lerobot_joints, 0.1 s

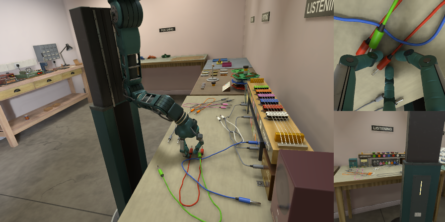R joints 18 -17 113 36 -70 126, 337 -11 16, 3 7 -100, -85 -53 -6, 28, tips 0 -22 152, 18 11 152, -20 11 152. Torso joints 811. Base. Camera 705 -618 505, -57 73 -38, 81 58 -10
{"j1.pos": 18.5, "j2.pos": -16.5, "j3.pos": 112.7, "j4.pos": 35.6, "j5.pos": -70.4, "j6.pos": 126.1, "grip.pos": 19, "thumb_x.pos": 0.0, "thumb_y.pos": -22.2, "thumb_z.pos": 152.4, "index_x.pos": 18.4, "index_y.pos": 10.6, "index_z.pos": 151.7, "middle_x.pos": -19.8, "middle_y.pos": 11.4, "middle_z.pos": 152.5, "t1.pos": 811.4, "forward.pos": 0.0, "left.pos": 0.0, "turn_left.pos": 0.0}

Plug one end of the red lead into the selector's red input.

{"j1.pos": 18.3, "j2.pos": -16.6, "j3.pos": 112.2, "j4.pos": 35.7, "j5.pos": -70.0, "j6.pos": 126.0, "grip.pos": 20, "thumb_x.pos": 0.0, "thumb_y.pos": -22.3, "thumb_z.pos": 152.3, "index_x.pos": 20.0, "index_y.pos": 11.8, "index_z.pos": 152.0, "middle_x.pos": -20.1, "middle_y.pos": 10.9, "middle_z.pos": 152.3, "t1.pos": 811.2, "forward.pos": -0.1, "left.pos": 0.0, "turn_left.pos": 0.0}
